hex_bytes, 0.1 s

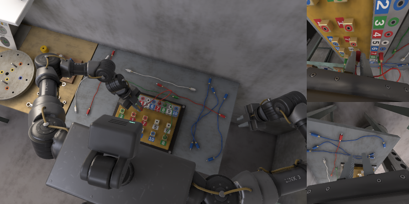R 369 1041 224, -31 95 -3, 11 0 -99, 21. L -116 1110 319, 45 83 -33, 60 0 80, 12. Base. Camera 1238, -4 95 30, 100 4 0

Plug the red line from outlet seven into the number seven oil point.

800800800800800800CEF7E37C58727EB7D27E3FFF800800800
